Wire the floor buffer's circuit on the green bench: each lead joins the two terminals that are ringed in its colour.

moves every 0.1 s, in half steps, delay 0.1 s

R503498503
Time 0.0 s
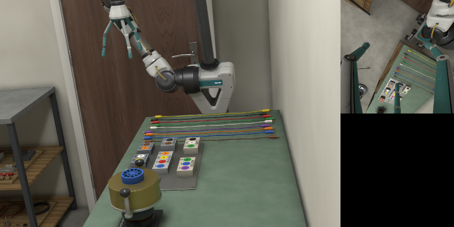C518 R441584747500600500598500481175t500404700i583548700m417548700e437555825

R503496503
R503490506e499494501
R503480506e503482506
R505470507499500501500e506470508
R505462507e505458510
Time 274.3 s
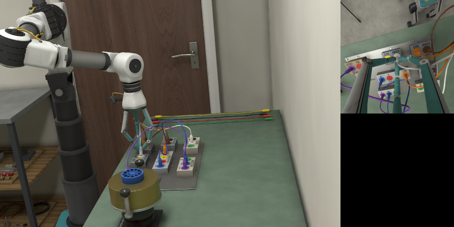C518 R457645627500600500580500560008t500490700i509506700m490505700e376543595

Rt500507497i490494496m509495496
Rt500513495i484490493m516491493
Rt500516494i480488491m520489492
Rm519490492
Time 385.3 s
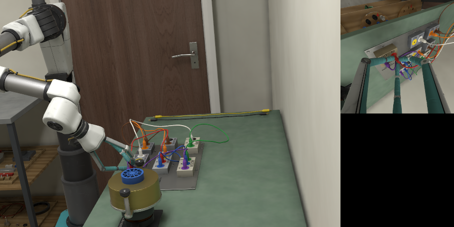C518 R450645591555574537558433547013t500484700i509506698m490506699e334554605

R503500500500490500500
R504500496500480500500
R502502491500472500500
R500500494500470500500
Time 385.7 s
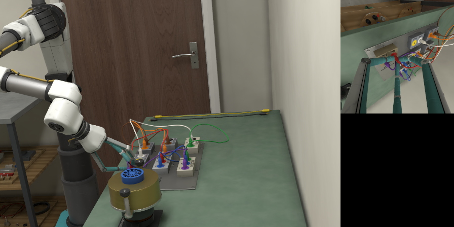C518 R450645591553574541555433550013t500484700i509507698m490506699e336554604

R494500500500488500500
R492500509499510501500
R489502515499532501500
R492502517499544501500
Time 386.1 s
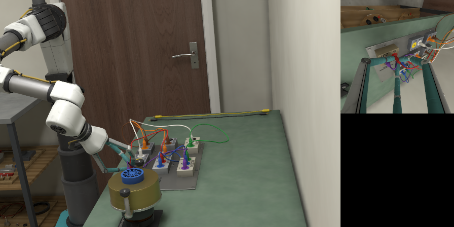C518 R450645591551574543553433553013t500484700i509507698m490506699e339555602

R495502514500548500500
R499502510500542500500
R499502501500516500500
R501504496500486500500
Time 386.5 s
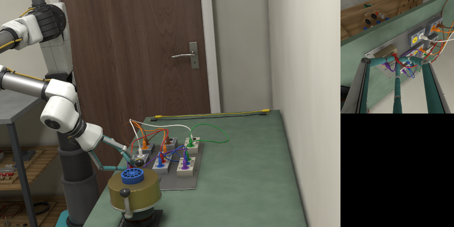C518 R450645592560575529564433538014t500484700i509507698m490507699e331551606

R502504491500462500500
R504504493500456500500
R503504497500474500500
R500502503500498500500e506514500
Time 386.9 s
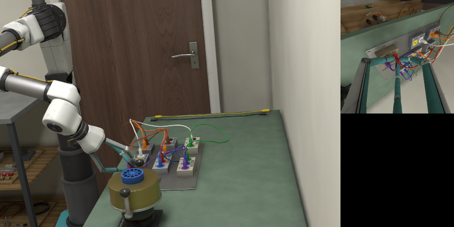C518 R450645591554574539556433549014t500484700i509508698m490507699e335553604

R496500507499510501500e489508506
R496498507499512501500e490502505
hold
hold
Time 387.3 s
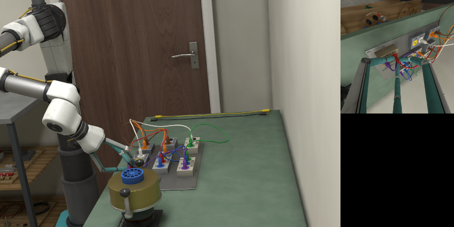C518 R450645591555574538558433547014t500484700i509508698m490507699e335554604

hold
hold
R502494504491500516500t500502499i501499500m500499500
R503490506480502531500t500506498i495495498m506496498
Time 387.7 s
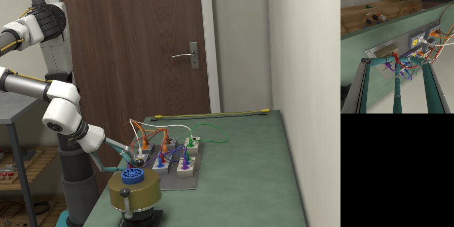C518 R450645591555575537558434547014t500484699i510508698m490507699e334554605

R512484511469502548500t500511496i489492495m512492495
R519482515463502555500t500512496i484490494m516490493e581442466
R525482517460502561500m516491494e600462465
R526484519457502561500t500493504i502504502m498503502
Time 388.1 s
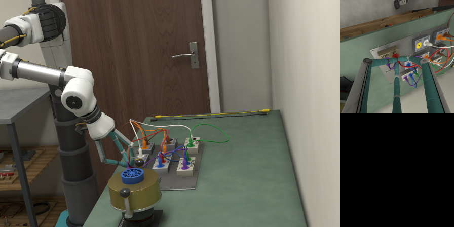C518 R450644591533591523573460555004t500493696i509503698m491503698e341544601

R523486516463502555500t500491504i503505502m497504502
R520490516469500545500t500491504i503506502m497505502
R513492509480500528500t500498500i502504501
R507494507489500515500t500501499i500501500m499500500
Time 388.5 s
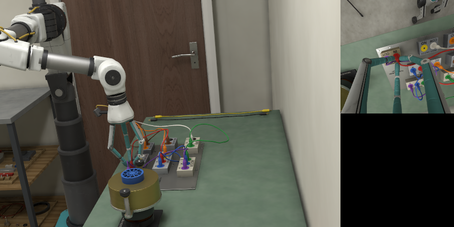C518 R452643592504600503580495560016t500485701i512507700m488507700e359541596

Rt500502499i499499500m500499499
hold
hold
hold
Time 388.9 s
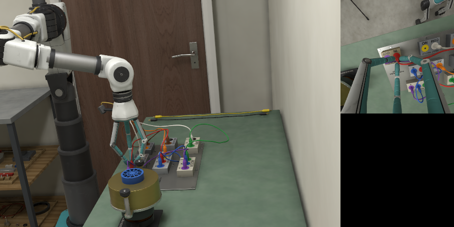C518 R452643593500600500580500560014t500486700i511507700m488507699e364541595

hold
R496496502
hold
R496496502
hold
R497498503
R497498503
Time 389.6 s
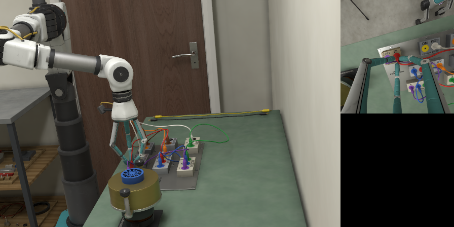C518 R452643593500600500580500560014t500486699i511507700m488507699e364541595

hold
Rt500503500i497498500m502499500
Rt500505500i495497500m504498500
Rt500505500i495497500
Rt500505500i500499499m504498500
Rt500501500i498498499m501500500
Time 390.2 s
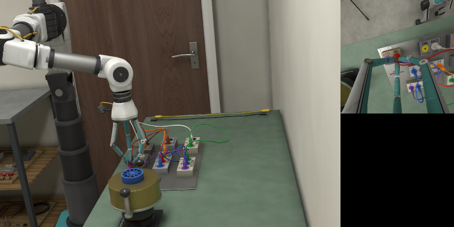C518 R452643593500600500580500560007t500490700i508505700m491505700e364541595

Rt500506497i491494496m507496497
Rt500510495i485491494m512492494
Rt500510496i485491494m513492494
Rm512493495
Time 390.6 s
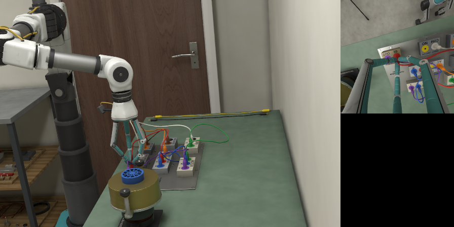C518 R452643593500600500580500560003t500493698i507504699m492505699e364541595

hold
R499500501
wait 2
R493502502t500511496i484490493m514491494
R490506502t500512496i482489492m516491493
R489510503t500513496i481489492m517490493
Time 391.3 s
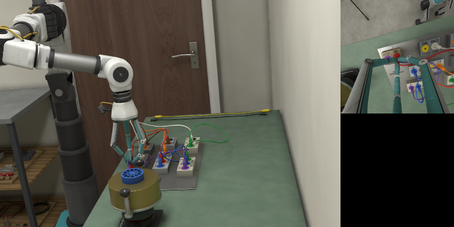C518 R452643593500600500580500560003t500493698i507504699m492504699e364541595

R489514503
R492518503
R492522503
R494518503
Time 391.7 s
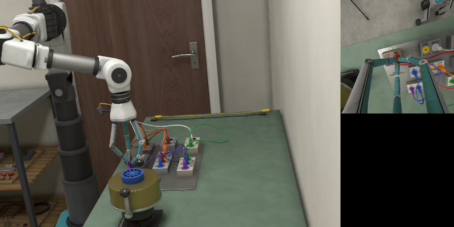C518 R451644593500600500580500560003t500493699i507504699m492504699e363541595

R493516505
hold
hold
R496518504
hold
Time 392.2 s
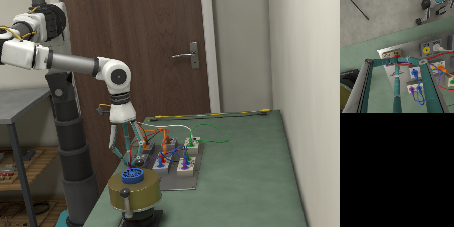C518 R451645593501600499580500560003t500493699i507504699m492504699e363541595

R496520504
hold
hold
R494510503t500513495i482489492
R494504503t500507497i488493495m512494495
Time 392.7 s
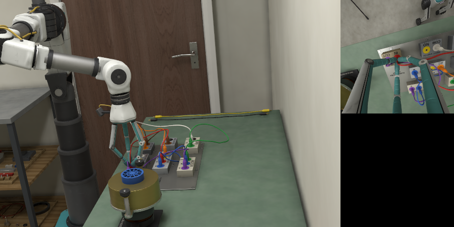C518 R451645593501600499580500560003t500493699i507504699m492504699e363541595

R494502503t500497499i500499498m501500498
R496496504t500491501i507504500m494504500
R496476504t500490501i509504500m493504501
R496446504i509504502m493504502
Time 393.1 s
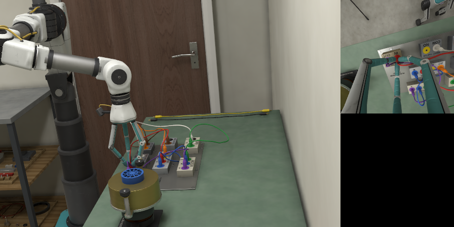C518 R451645593500600500580500560012t500487699i510506698m489506698e363541595

R499400504i503502501m497502501
R499364510e476502505
R504346531497506503500t500501500i499500500m501500500e492504500
R510354560495510509500e517504496
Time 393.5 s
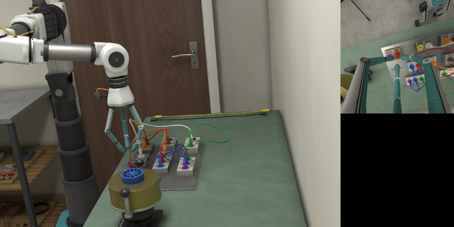C518 R451628593500600500580500560023t500482699i515509700m484509700e360540596

R518396601492516514500
R527446636489520517500
R532490657488522522500
R532514663488526522500
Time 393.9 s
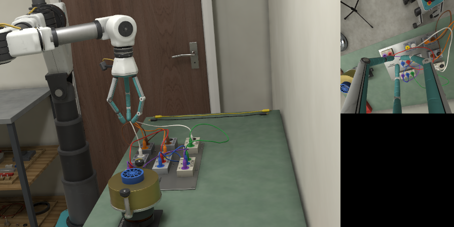C518 R453612610493600495585509552022t500483699i515509700m485509700e366540595

R532526663488528525500
R532530660490530526500
R533532659491530527500e668504536
R532530657491530527500
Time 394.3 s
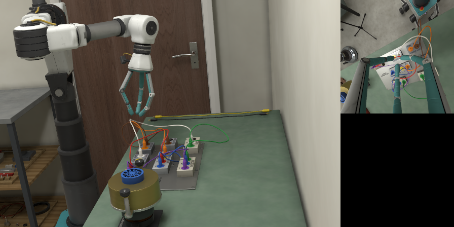C518 R458617636477597491590525536022t500483699i515509700m485509700e391540596

R530530656491532527500e664502564
R529532655493532529500
R530530653494532530500
R532530652496532531500
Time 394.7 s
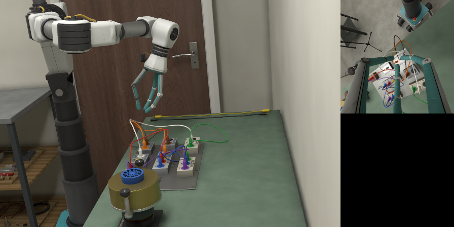C518 R462622662460591491589541518022t500483699i515509700m485509700e420541607

R530532653497532530500
R530532653498532528500
R529532655500532527500e596534605
R529532655502530527500e587538610
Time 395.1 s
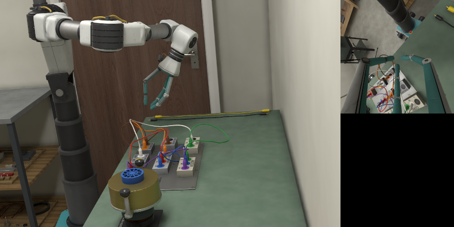C518 R467627688443582498582557501022t500483699i515509700m485509700e443546624

R529534655504528525500e578544616
R529540655504526525500e567550619
R527552648504526522500
R525566638504524520500
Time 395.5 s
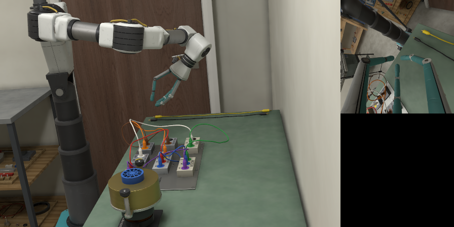C518 R471633715431572509571570490022t500483699i515509700m485509700e457552643

R519576612503518514500
R513576589503514511500
R507564561
R503548538
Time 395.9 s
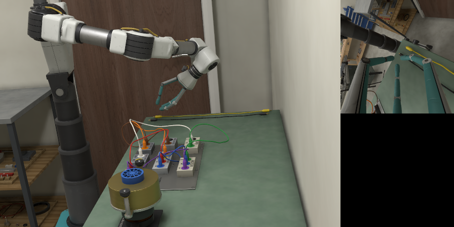C518 R474645734426565518563576484022t500483699i515509700m485509700e463563662

R501528520501502499500
hold
hold
hold
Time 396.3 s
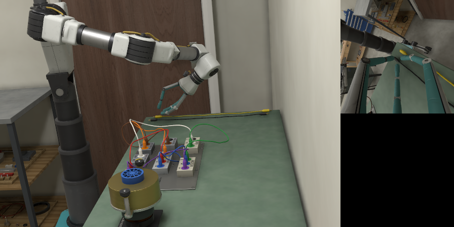C518 R475650737426564519562577484022t500483699i515509700m485509700e463568668

hold
R483506498
R467516494
R453530492e489512471
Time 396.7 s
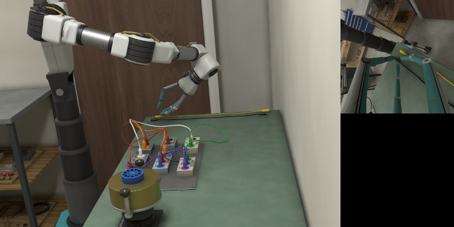C518 R474650737426564519562577484022t500483699i515509700m485509700e463568667

R450536492e489512474
R463536496e491516486
R479530499
R490520502
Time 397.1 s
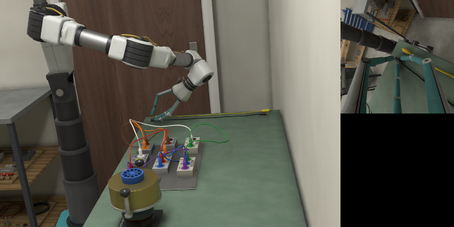C518 R467656735426564519562577484022t500483699i515509700m485509700e461570663

R496510502
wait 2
Ri501504501m499504501
Ri501505501m499505501
Rt500490500i484495495m516494495
